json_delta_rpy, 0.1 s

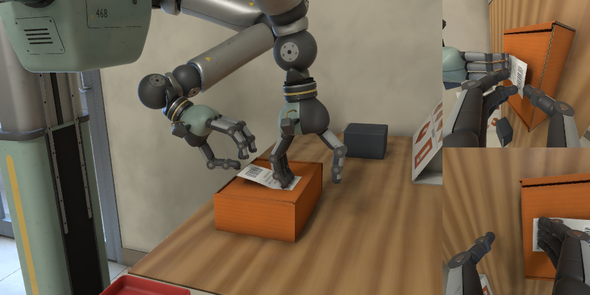R 536 -15 859, 13 -1 -99, -99 4 -13, 76, tips 0 -47 145, 23 46 146, 0 46 147, -23 46 147. L 388 8 878, 82 -4 -57, -57 3 -82, 7, tips 0 20 141, 23 -20 146, 0 -4 139, -23 -20 146. Base. Camera 662 -759 1135, -37 89 -28, 93 37 -5

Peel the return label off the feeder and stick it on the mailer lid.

{"right": {"grip": 0.61, "index": {"index_x": 0.0, "index_y": -0.2, "index_z": 1.2}}, "left": {"position": {"x": -4.0, "y": 8.4, "z": 0.5}, "rotation": {"roll": 1.1, "pitch": -0.2, "yaw": -0.5}, "grip": 0.21, "thumb": {"thumb_x": 0.0, "thumb_y": 1.9, "thumb_z": 0.0}, "middle": {"middle_x": 0.0, "middle_y": -2.7, "middle_z": 1.4}}}
